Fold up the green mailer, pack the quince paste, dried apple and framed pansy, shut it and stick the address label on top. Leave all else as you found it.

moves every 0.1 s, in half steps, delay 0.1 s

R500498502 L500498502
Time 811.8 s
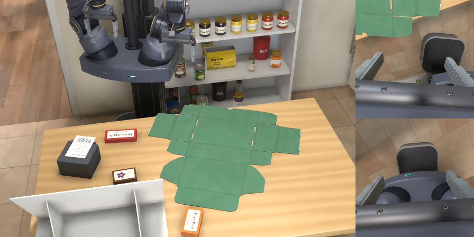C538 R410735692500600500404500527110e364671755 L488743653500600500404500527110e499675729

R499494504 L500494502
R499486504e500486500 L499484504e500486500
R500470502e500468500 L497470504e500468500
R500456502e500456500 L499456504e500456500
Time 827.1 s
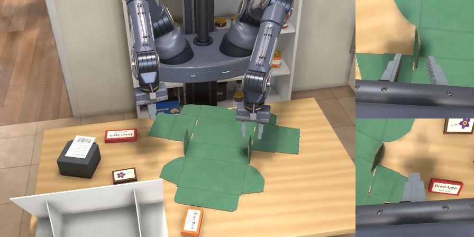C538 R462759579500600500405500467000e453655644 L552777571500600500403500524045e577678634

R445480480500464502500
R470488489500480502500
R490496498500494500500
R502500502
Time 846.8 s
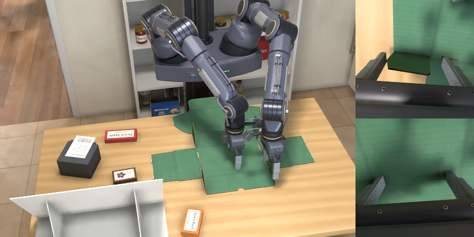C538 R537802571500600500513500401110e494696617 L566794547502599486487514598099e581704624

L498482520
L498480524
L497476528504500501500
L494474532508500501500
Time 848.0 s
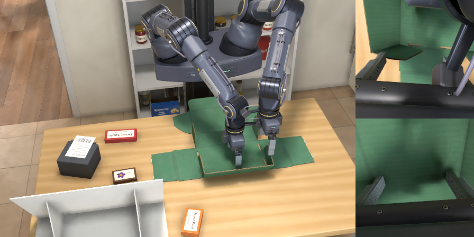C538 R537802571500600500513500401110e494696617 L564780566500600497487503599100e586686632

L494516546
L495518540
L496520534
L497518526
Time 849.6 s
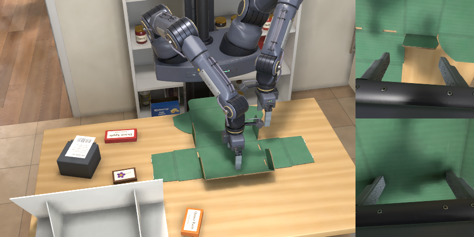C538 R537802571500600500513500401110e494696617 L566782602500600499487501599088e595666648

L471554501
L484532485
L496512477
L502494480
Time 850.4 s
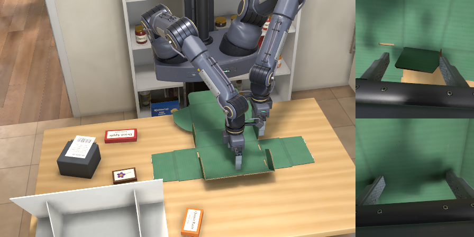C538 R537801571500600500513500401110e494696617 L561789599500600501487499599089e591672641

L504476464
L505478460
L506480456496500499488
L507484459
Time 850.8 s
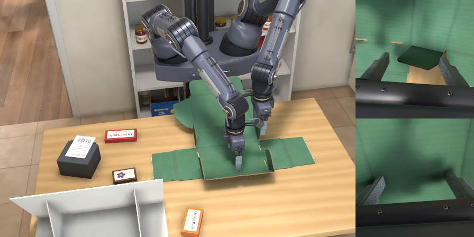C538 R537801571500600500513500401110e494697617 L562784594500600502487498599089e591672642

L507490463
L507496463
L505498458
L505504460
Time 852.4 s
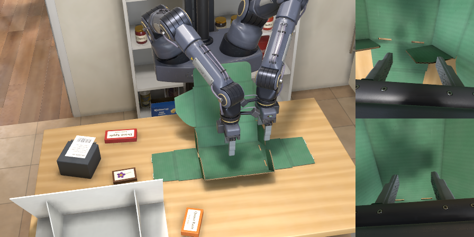C538 R531783565500600500513500401049e489687619 L564780581500600501487499599077e591676639

R441462431490502498468
R433482421488502500500
R433492419488502500487
R436500426488502498500
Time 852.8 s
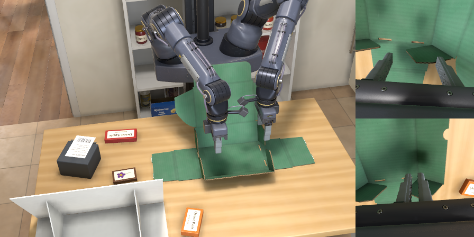C538 R519775550501600493512493401003e482686618 L564780581500600501487499599077e591676639

R444504439488500498500
R457518468
R468528494
R482524511498500500500
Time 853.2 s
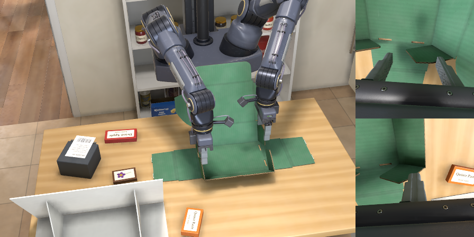C538 R508777539502599487512487402000e477692615 L564780581500600501487499599077e591676639

R491512517
R497506530504502501500
R497508540508500501500
R496510548512500502500
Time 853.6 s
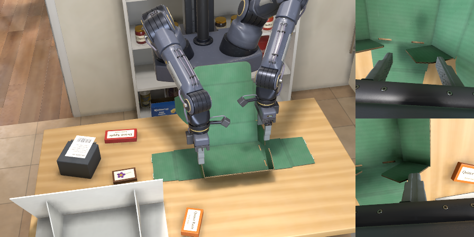C538 R506779543502599487511487401000e474689615 L564780581500600501487499599077e591676639

R495512552516500503500
R495514554516500503500
R494514556514500502500
R494516548510500502500 L501510492
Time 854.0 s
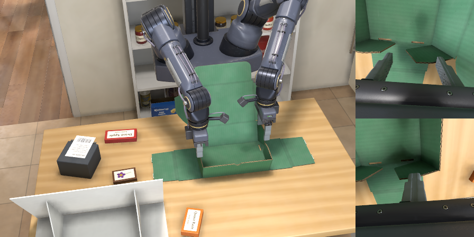C538 R505780553500600497512497401000e473685617 L564780581500600501487499599077e591676639

R495514538 L503510484496502499500
R496516532 L503512480
R497514530 L505514483
R498512524 L503516480
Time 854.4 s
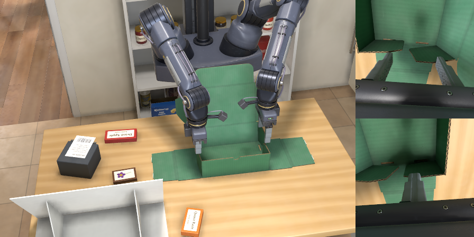C538 R504783560500600499512499401000e471682618 L564781578500600501488499599077e590678637

R500512520 L504518478498500500497
R501512516 L500522480502500500500
L497524485504500501496
L495522493
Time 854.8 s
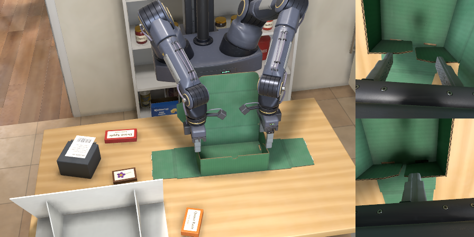C538 R503783563500600498512499401000e471680620 L565782573500600503488497599076e589682634

R501508504504502499500 L496524497
R493490503504508499500 L496524501504502501500
R479474502502520498500
R456480496500542500500
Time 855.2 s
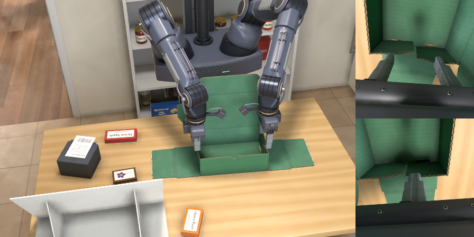C538 R502782564500600500507500400000e470680620 L564783572500600502488498599072e589684634

R437502491500562500500 L499524504504500501500
R429516489502572500500
R426518491500572500500
R426518491500572500500
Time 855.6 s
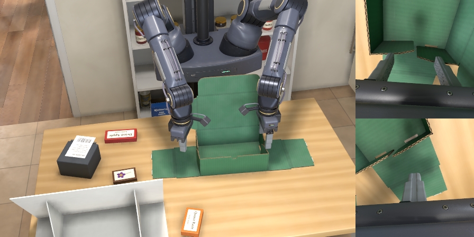C538 R489783562500600500463500407000e466678621 L564783572500600501488499599072e589684634

R424518491500574500500
R424518491500574500500
R426518491500574500500
R426520491500574500500
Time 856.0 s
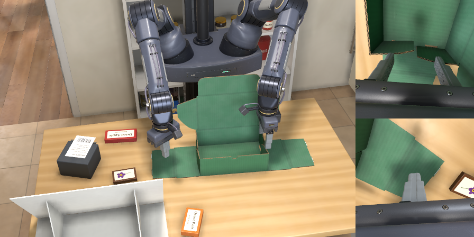C538 R473787560500600500420500441000e462679620 L564783572499600501488499599072e589684634

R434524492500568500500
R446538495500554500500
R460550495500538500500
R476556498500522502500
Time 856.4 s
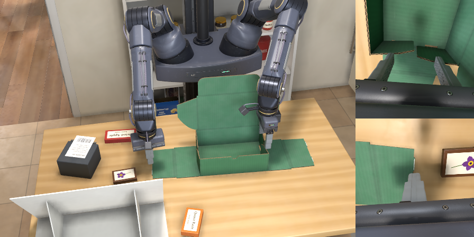C538 R460794558500600500402500483000e459683618 L564783572499600501488499599072e589684634

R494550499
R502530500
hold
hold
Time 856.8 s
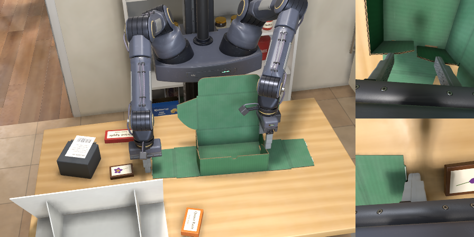C538 R458802558500600500401500489000e458690615 L564783572499600501488499599072e589684634

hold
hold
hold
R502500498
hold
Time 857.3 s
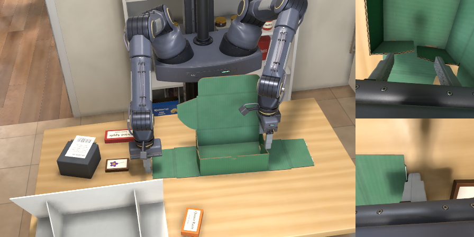C538 R458802558500600500401500488000e459690615 L564783572499600501488499599072e589684634

hold
hold
R500498520500506500500
R500496536500510500500
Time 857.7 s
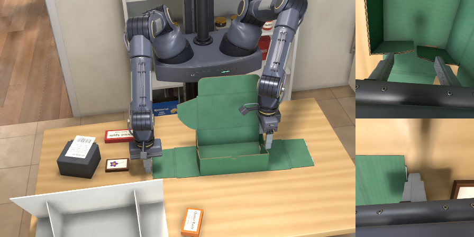C538 R458802558500600500401500489000e459690615 L564783572499600501488499599072e589684634

R509496530500508500500
R520498512
R518494501501500496500
R512484500499500492500
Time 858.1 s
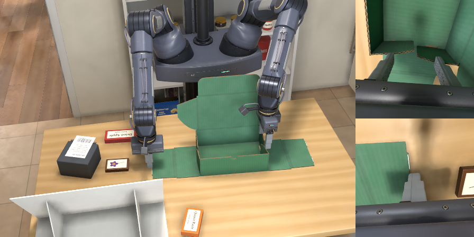C538 R459802563499600500400499494000e460686617 L564783572499600501488499599072e589684634

R514472500501500482500
R516466501503500474500
R518464501504500468500
R522464502506498465500
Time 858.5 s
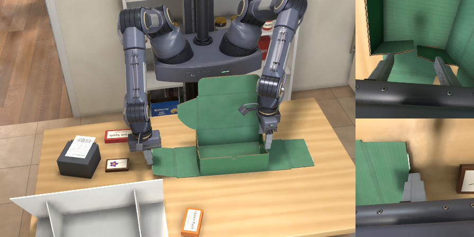C538 R461796563513599501401513494000e453684619 L564783572500600501488499599072e589684634

R526466501509498463500
R530468501511496463500
R536478502510496467500
R542490501509496471500
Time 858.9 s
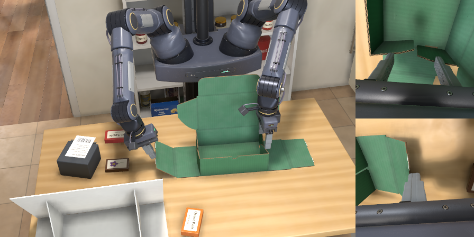C538 R465789564536593508407537494000e443686621 L564783572499600501488499599072e589684634

R550508503511496482500
R558524504514494492500
R558510504513492498500
R552480503512494502500
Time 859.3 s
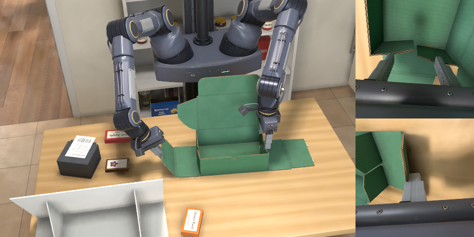C538 R474791564545588517412547494000e443693618 L564783572499600501488499599072e589684634

R558462504509496508500
R558456504505496515515
R554456504501498527500
R550460505498500534540
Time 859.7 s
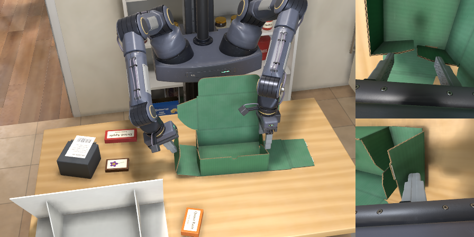C538 R484783565537590523408539494000e452690617 L564783572499600501488499599072e589684634

R552466503498500536500
R552476503498500532540
R556488504497500526540
R552496505499500518537
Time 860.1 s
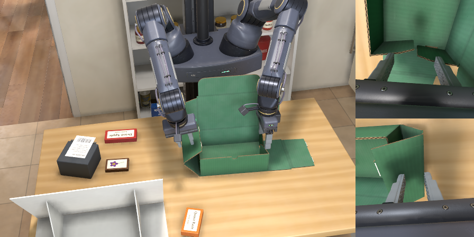C538 R495777565513597522401515494041e468682618 L564783572499600501488499599072e589684634

R534500504498500510500
R512500502499500504500
hold
R502502500500500498500
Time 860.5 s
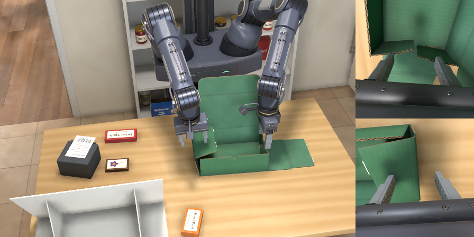C538 R501777566507598521401509494070e476682619 L564783572499600501488499599072e589684634

R510514502501500484500
R516524503503500474500
R518522501
R522512502500500500493
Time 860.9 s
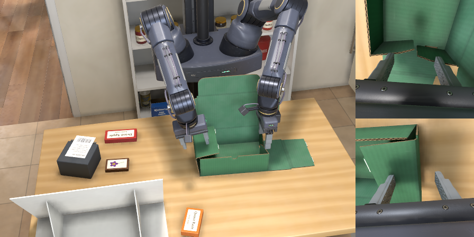C538 R503780566519596522402521494070e472684618 L564783572499600501488499599072e589684634

R524510502498500512500
R518512503499500518485
R516516503497500526500
R514516500497500528500
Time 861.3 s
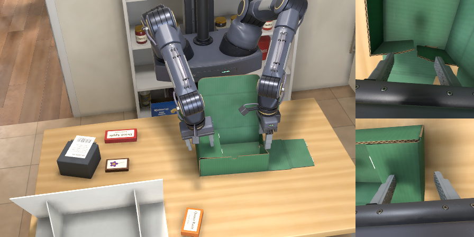C538 R507782566510597521401512494061e477685617 L564783572499600501488499599072e589684634

R508510501498500520500
R502504500
hold
hold
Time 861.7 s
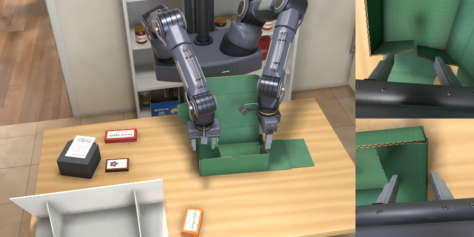C538 R509784566499598520400500494055e485687618 L564783572499600501488499599072e589684634

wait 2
R496518509506500501496
R495534517512500502493
R493542525518500501500
R495542528518500501500
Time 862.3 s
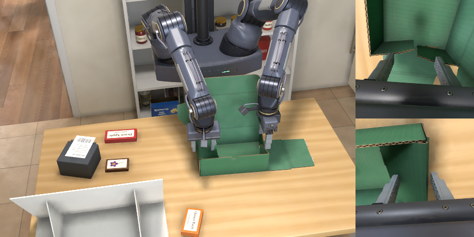C538 R508787568498597524400500494055e485690616 L564783572499600501488499599072e589684634

R495540526516500501497
R494536523514500500500
R493524515510500502500
R493512505504500501462
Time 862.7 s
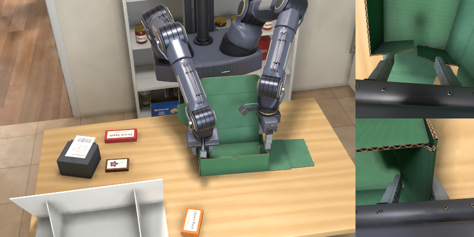C538 R507795573498593536400500494046e485698614 L564783572499600501488499599072e589684634

R490504500
R486502500
R492500501
R496498501
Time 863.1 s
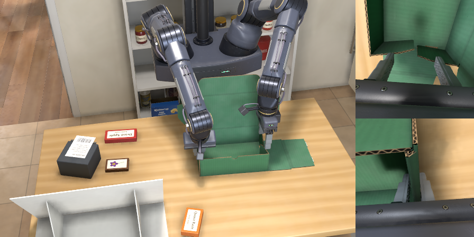C538 R504797573498593537400500494012e484699613 L564783572499600501488499599072e589684634

hold
hold
hold
hold
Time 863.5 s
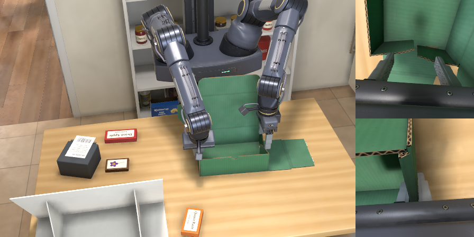C538 R504797573498593537400500494010e483699613 L564783572499600501488499599072e589684634

hold
hold
hold
hold
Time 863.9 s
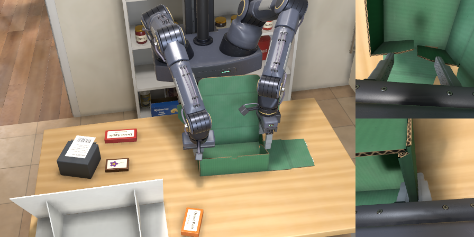C538 R504796573498593537400500494009e483699613 L564783572499600501488499599072e589684634

hold
hold
R500512500
R502526500
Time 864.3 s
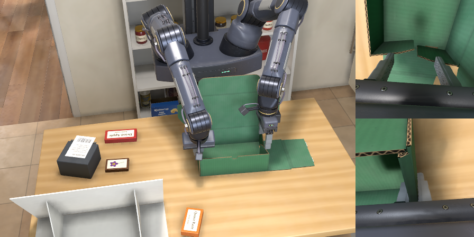C538 R504796573498593537400500494009e484699613 L564783572499600501488499599072e589684634

R502534500
R502540502
R502544502
R501542504
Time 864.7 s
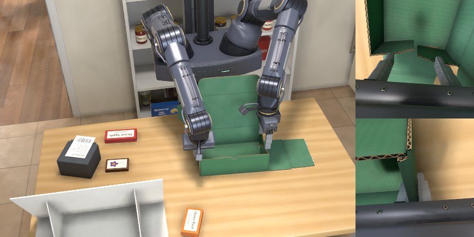C538 R504798573497593536400500494009e484700613 L564783572499600500488500599072e589684633

R501540506
R501538508510500500507
hold
hold
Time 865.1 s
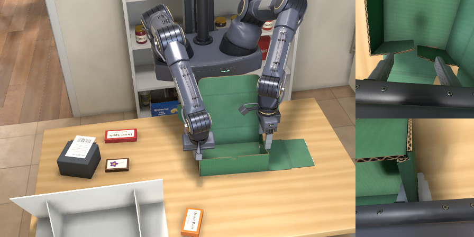C538 R504799572498594533400500494009e484699613 L564783572499600500488499599073e589684633

hold
hold
hold
R500530512
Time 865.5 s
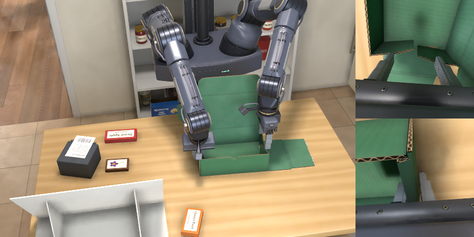C538 R504799572499595530400501494016e483698613 L564783572499600500488499599073e589684633

R500524514
R498520514 L503518507
R498520514 L507492507
R498520512 L513468506506496499487
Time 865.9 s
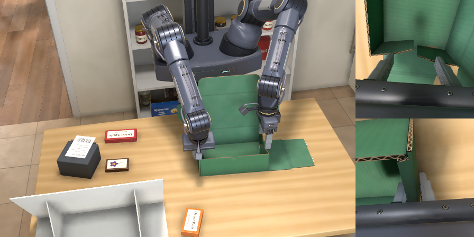C538 R504799572499595531400501494016e483698613 L564783572499600501488499599073e589684633

L535466498504470499500
L562484495500442498474
L577510499500426500500
L579522502500426500470
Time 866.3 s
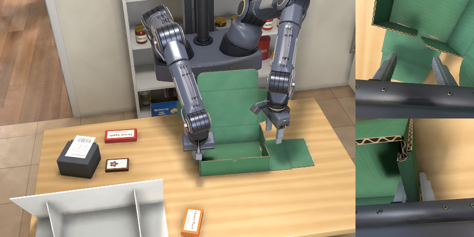C538 R504799572499595531400501494016e483698613 L573778572499600503461497592056e591681636

L581526502498426498500
L579526502498426498486
L579526504498426498500
L579528504498426498488
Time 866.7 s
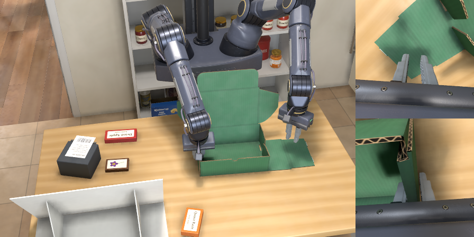C538 R504799572499595532400501494016e483698613 L590784572499600501418498557020e596682637

L577528503498426498500
L573530503498430498494
L561542501500442500500
L544556502500458500500
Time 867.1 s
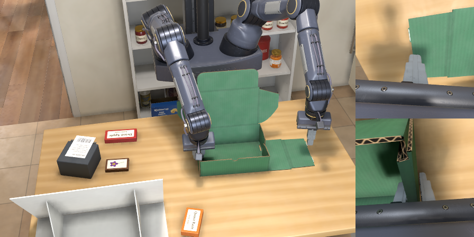C538 R504799572499595532400501494016e483698613 L607790573500600500400500508000e600686637

L524560502500478500500
L508552501
L498530500
L498510500498500498500
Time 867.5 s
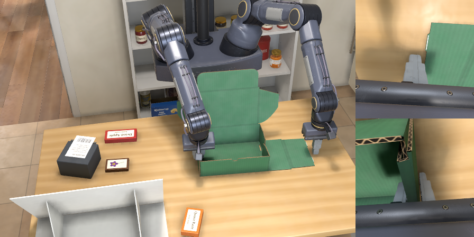C538 R504799572499595532400501494016e483698613 L611802573499600500400499493000e602694634

hold
hold
L496474499
L490446500500504500511
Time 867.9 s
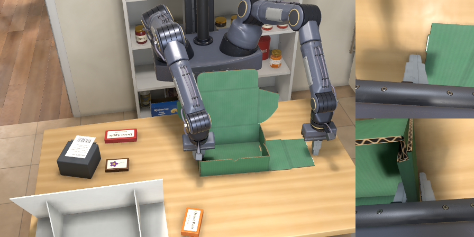C538 R504799572499595532400501494016e483698613 L611802573500600500400500493000e602695633

L472436499500524500500
L453448500502548502524
L439458499502560502500
L429466498502566500521
